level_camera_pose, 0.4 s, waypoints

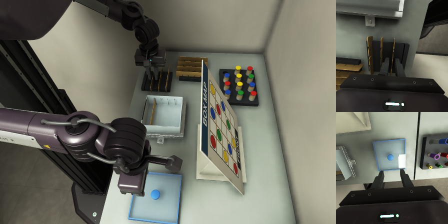R -95 565 204, 0 100 0, -11 0 -99, 46. L -96 671 677, 0 100 0, -99 0 12, 16. Base. Camera 708, -4 80 59, 100 5 0
R476641301500600500489500401046 L476668419500600500401500512016 B500500500

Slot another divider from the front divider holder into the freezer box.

L476668419500600500401500511000 B499501500
